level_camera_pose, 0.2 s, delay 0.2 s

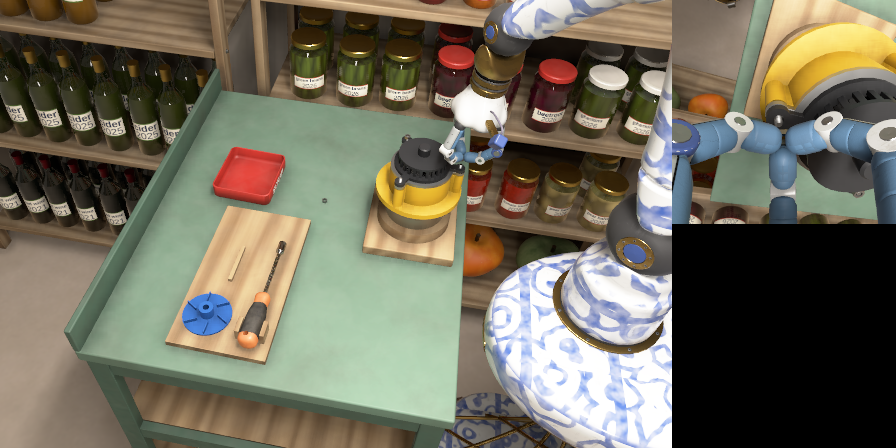R 240 694 804, -10 100 2, -92 -10 37, 4, tips 0 -11 133, 9 5 132, -9 4 133. Base. Camera 879, 2 73 68, 100 -3 0
R560673451490600502408490537004t500500500i500500500m500500500 B500500500

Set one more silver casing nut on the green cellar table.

R545664461493600501408493537000t500504497i494496496m506497496
